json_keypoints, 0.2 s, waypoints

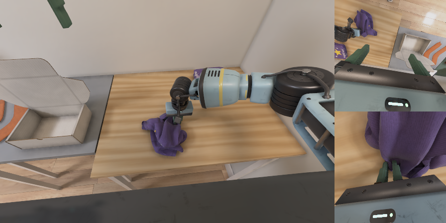R 515 -87 19, 0 1 -100, 0 100 1, 13. L 444 207 473, 0 0 -100, 0 100 0, 110. Base. Head -5 52. Camera 166 -6 551, 61 -5 -79, -9 -100 0
{"right": {"points": [515.3, -87.8, 139.4, 515.2, -103.2, 19.2, 515.1, -70.3, 19.5]}, "left": {"points": [443.7, 207.7, 592.8, 443.8, 272.5, 472.6, 444.0, 142.5, 472.9]}, "base": [0.0, 0.0, 0.000], "head": [-0.088, 0.907]}

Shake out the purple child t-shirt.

{"right": {"points": [514.3, -88.7, 134.3, 514.2, -102.2, 14.3, 514.0, -75.2, 14.3]}, "left": {"points": [444.4, 207.4, 592.6, 444.4, 272.1, 472.5, 444.6, 142.1, 472.8]}, "base": [-0.2, 0.2, 0.000]}
